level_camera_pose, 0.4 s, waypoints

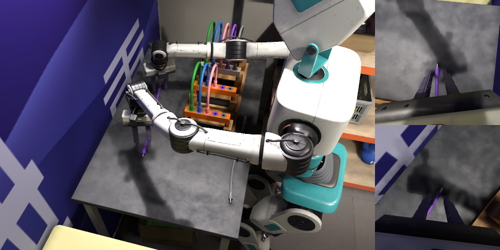R -128 1096 1139, -7 98 20, 96 1 29, 41. L -173 1097 797, 1 97 -26, -100 0 -4, 33. Base. Camera 1120, 0 77 64, 100 0 0
R468774535493598520596501529041 L457774449501597474400500496033 B500500500

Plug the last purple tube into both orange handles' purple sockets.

R468776535 L457776449501597474400500496033
